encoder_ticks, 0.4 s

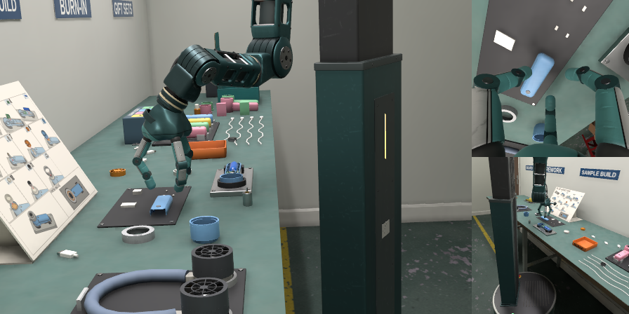R joints -88 2 97 -33 -77 -122, 149 346 56, 0 0 -100, -85 -52 0, 57, tips 0 -41 152, 30 17 152, -30 17 152. Torso joints 765. Base. Camera -669 1327 379, 54 -81 -21, -84 -55 -5
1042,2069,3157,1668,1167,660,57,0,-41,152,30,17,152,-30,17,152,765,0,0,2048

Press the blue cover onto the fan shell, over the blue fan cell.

1038,2115,3079,1661,1194,684,62,0,-40,153,34,20,152,-34,20,152,765,0,0,2048
